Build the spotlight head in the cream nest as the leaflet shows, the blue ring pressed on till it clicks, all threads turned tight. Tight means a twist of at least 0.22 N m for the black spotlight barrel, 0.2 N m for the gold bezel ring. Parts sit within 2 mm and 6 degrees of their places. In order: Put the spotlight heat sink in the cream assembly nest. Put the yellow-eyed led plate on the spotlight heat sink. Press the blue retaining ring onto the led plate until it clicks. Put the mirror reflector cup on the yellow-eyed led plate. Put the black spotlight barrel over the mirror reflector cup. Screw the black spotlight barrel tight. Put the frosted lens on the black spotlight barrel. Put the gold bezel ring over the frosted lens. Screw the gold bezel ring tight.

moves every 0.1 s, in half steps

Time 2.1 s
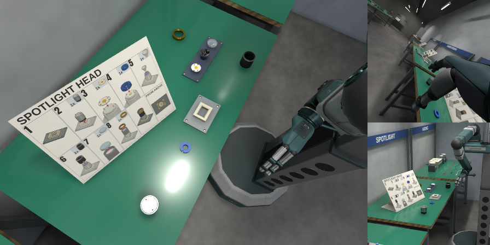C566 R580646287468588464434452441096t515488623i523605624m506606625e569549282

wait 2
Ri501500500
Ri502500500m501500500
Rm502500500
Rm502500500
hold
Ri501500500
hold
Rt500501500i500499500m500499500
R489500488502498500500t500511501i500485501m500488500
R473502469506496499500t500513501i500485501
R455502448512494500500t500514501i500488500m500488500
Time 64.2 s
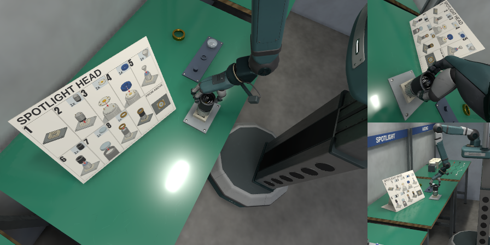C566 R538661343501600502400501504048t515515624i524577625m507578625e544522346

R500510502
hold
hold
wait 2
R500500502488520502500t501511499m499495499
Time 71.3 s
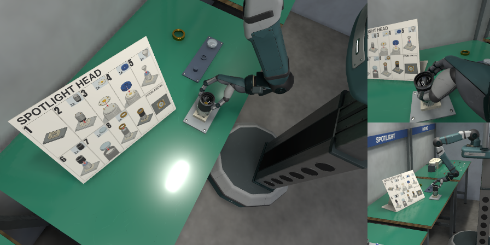C566 R539663344438564455442501581048t514514624i524577625m507577625e545555353

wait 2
Rt502509500i500496500m499497500
R498498500504498497500t501503500i500499500m500499500
R496498501511490485500t500499500i500501500m500501500
R492496500523482473500t500497500i500503500m500503500
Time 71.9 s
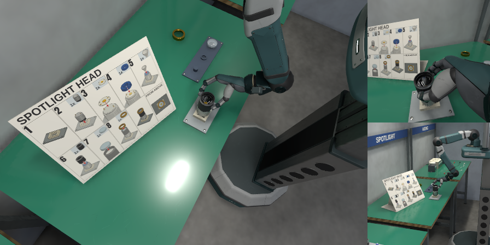C566 R539663344442569456440500580050t514513624i524578626m506577625e545552353

R489494496535466462500t500497500i500503500m500504500
R489492494546452456500i500503500
R490492492553440457500
R490494492556430464500t500501500m500501500
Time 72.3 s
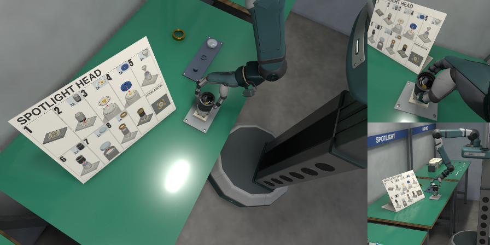C566 R538662344472590466421499562056t514510624i524581625m506581625e543533351

R492496489558422474500t501501500i500501500
R494498489560414482500m500501500
R500498488562412492500
R502500487562412502500
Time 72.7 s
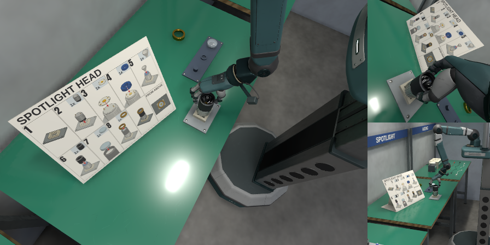C566 R537662344499600506400499500057t515511624i524582625m506582625e544524346

R505502487562416512500
R510504488561420520500
R510506490559430531500
R511508492556440538500
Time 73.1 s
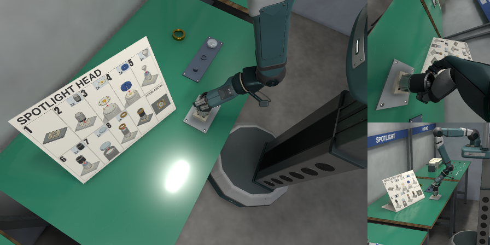C566 R538662343478590538413500450057t515511624i524582625m506582625e543532340

R511508496546456538500
R510506498535470532500
R504504499520484520500
hold
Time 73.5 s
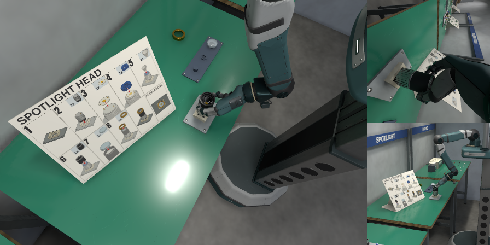C566 R538663342444565552432500427057t515511624i524582625m506582625e543547337

R500500500
hold
Rt500506500i500495500m500495500
hold
R500500500498502498500t500501500i500495500m500495500
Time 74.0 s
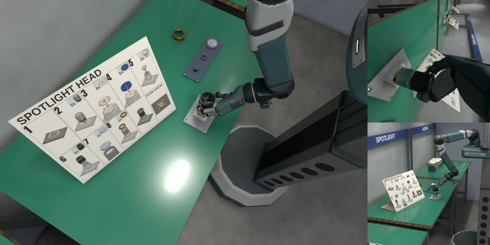C566 R538663342444565552432500426051t515513624i524579626m506579625e543548337

Rt500501500i500499500m500499500
R498500500498502498500t501506500i500498500m500499500
R500500500497502496500t501511499i500497499m500497499
Rt501512499i499496499m500496499
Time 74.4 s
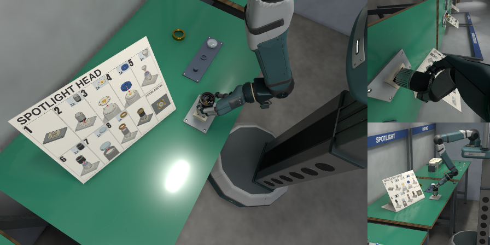C566 R538663342445566551431500427050t515513624i524578626m506578625e543547337

R500500500
R498498500497502496500t501511499i499494500m500495499
R496496503487512486500
R495494503473522477500
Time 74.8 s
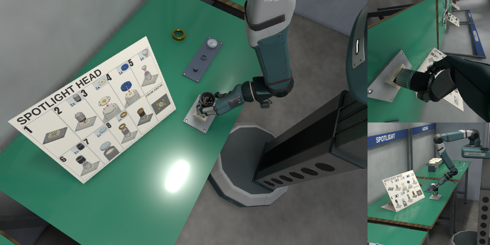C566 R538663342450571550429500430049t515514624i523578626m506578625e543543337

R491494504459538467500
R489494506448554464500
R489492508440566467500
R492494510438576474500
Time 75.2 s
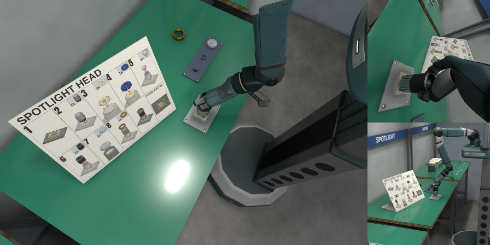C566 R538662343484593532409499459048t513514624i524577626m506577625e543528341

R494496511438582484500
R496496513440586494500t503511499i500495499
R500498512440586504500
R504500511441584512500
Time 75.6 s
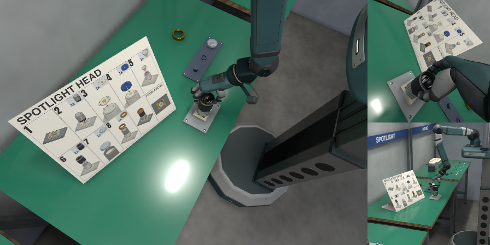C566 R538662343498600492402499520048t514515624i524577626m506577625e544525348

R508502511441580522500
R510504510443574532500
R510506508447564539500
R511508506450554545500
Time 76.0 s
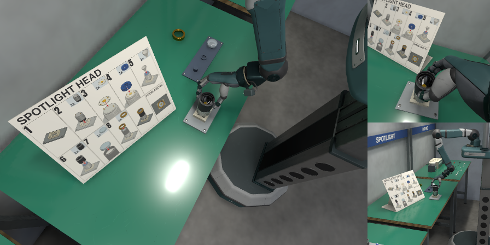C566 R538662344471589465423500563048t514515624i524577625m506577625e543538352

R509508504460540543500t504511499
R507506505471526536500
R505504503484514522500
hold
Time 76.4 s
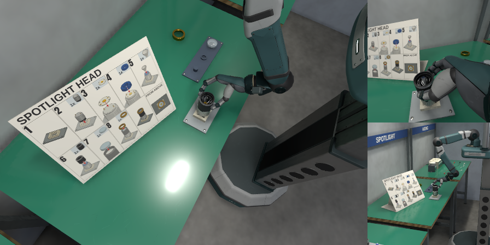C566 R539663344439566456441500581048t515514624i524578625m506577625e545554353

R500500500498502502500
hold
hold
Rt502509499i499496499m500497500
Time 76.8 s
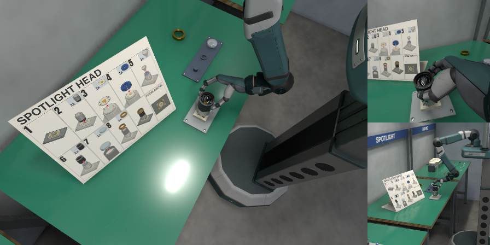C566 R539663344438564455442500581048t515514624i524578625m506577625e545555353

R498500500503498495500t501503500i500499500m500499500
R496498499513490485500t500499500i500501500m500501500
R493494497523480473500t500497500i500503500m500503500
R491494496535468462500t500497500i500503500m500503500
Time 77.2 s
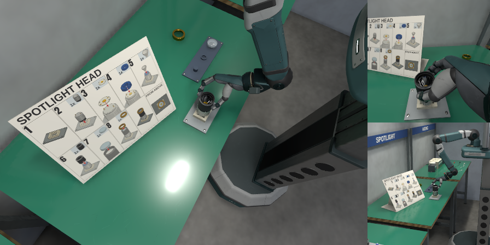C566 R538663344448574457436499577052t515512624i524579625m506579625e544548353

R489494496546454456500
R489494494553440457500
R490492492556430462500i500501500m500501500
R494494489560420472500
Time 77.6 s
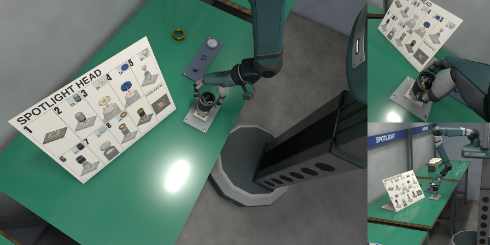C566 R538662344491598480408499539056t515510624i524582625m506581625e544529350

R495496487560414482500
R497500486560412494500t500501500m500501500
R502500487562412502500
R506502489562416512500
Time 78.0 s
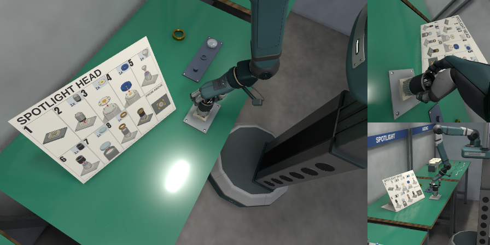C566 R538662343496599517401499484056t515511624i524582625m506582625e544525344

R508504488562422522500
R510506490559430531500
R513508491556440538500
R511508496546456538500
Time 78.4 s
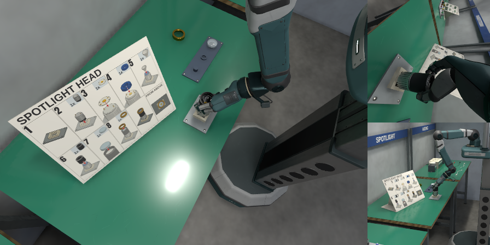C566 R538663342462580546422499437056t515511624i524582625m506582625e542537338

R510506498535470532500
R504504499520484520500
hold
hold
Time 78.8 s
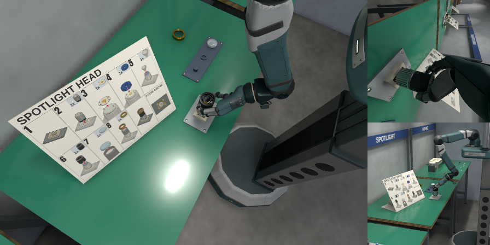C566 R538663342443564552432500426056t515511624i524582625m506582625e543548337

hold
Rt500505500i500495500m500496501
R500500500498502498500
Rt500501500i500495500m500495500
R500498500497502496500t500499500i499500500m500495500
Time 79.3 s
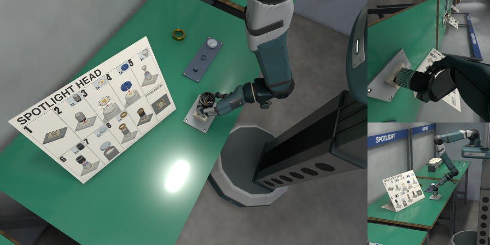C566 R538663342444565551432499427051t515513625i524578625m506579626e543548337

Rt500504500i499499500m500499500
Rt501509499i499497499m500498499
R500500502498502498500t501513498i500495499m500496498
R498500502495504495500
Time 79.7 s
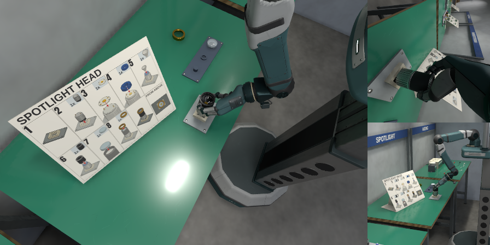C566 R539663342446567551431499428049t515514624i524578625m507578625e543546337

R496498501487510486500t500511499i500494500m500494499
R494494501475522476500
R491494506459538467500
R489494508450552463500
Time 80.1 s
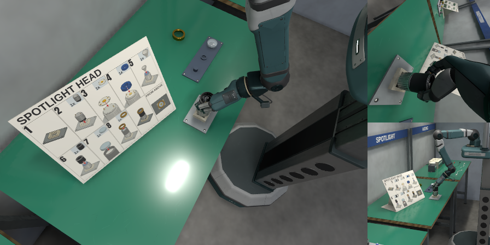C566 R538663342465582545421499439048t514514624i524577626m507577625e542536339

R489492508442566467500
R492494510440576473500t503511499m500496499
R494496511438582484500
R496496513440586494500
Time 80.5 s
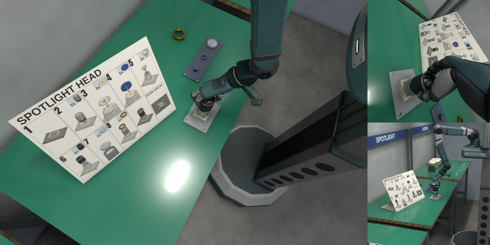C566 R538662343499600508400499496048t514514624i524577626m507577625e544525345

R500498512440588504500
R504500511441586512500
R506502511441580522500
R508504511443574532500
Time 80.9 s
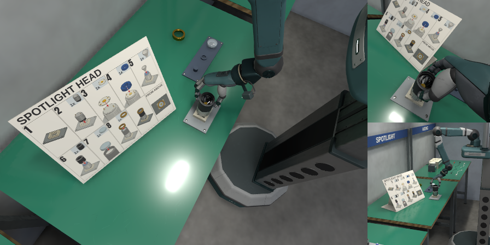C566 R538662344481594471415500553048t514514624i524577626m507577625e544529350

R512506508447564539500
R511508506452554544500
R509508504460540543500
R509506502469526537500t504511499i499494499m499496500
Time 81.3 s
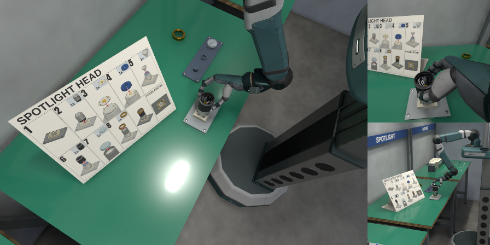C566 R538663344447573457437500578048t514514624i524577626m507577625e544548353

R504504501484514522500
R502502502494506509500
hold
hold
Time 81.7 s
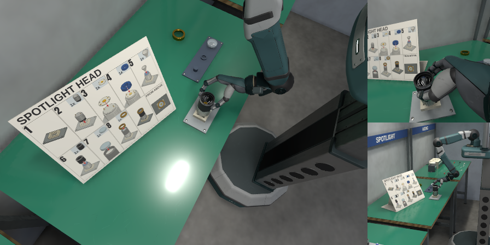C566 R539663344438564455442500581048t515514624i524577626m506577625e545555353

R498500500502500500500t502509499i499496499m500497499
R498498500503498495500t501503500i500499500m500499500
R496496499511490485500t500499500i500501500m500501500
R493496497523480473500t500497500i500503500m500503500
